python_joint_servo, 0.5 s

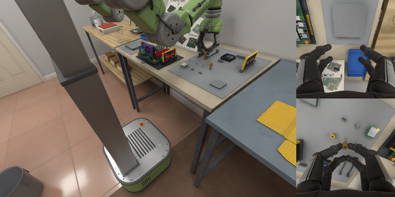R joints -4 -9 39 81 123 145 13, 465 -172 887, -1 0 -100, -39 92 1, 10, tips 19 -13 146, 18 12 145, -18 5 145, -18 -5 145. L joints 27 1 38 80 105 165 -14, 456 392 943, 0 0 -100, 3 100 0, 72, tips 18 44 147, 18 -44 147, -18 -44 147, -18 44 147. Torso joints 773. Base. Camera -133 -555 1193, 37 65 -66, 80 -58 -13
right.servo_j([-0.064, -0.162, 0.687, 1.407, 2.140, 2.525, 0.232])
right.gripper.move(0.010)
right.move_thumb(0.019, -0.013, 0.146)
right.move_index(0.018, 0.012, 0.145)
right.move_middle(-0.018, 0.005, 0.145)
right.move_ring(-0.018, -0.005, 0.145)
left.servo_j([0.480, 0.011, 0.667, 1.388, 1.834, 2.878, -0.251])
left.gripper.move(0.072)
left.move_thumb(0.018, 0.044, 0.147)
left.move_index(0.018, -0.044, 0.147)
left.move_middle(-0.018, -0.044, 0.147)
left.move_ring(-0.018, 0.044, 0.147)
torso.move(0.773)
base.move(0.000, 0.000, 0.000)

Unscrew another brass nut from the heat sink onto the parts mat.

right.servo_j([-0.066, -0.151, 0.637, 1.422, 2.183, 2.466, 0.278])
right.gripper.move(0.000)
right.move_thumb(0.019, -0.001, 0.141)
right.move_index(0.018, -0.005, 0.138)
right.move_middle(-0.018, -0.010, 0.137)
right.move_ring(-0.018, 0.011, 0.137)
left.move_index(0.018, -0.043, 0.147)
left.move_middle(-0.018, -0.043, 0.147)
left.move_ring(-0.018, 0.044, 0.146)
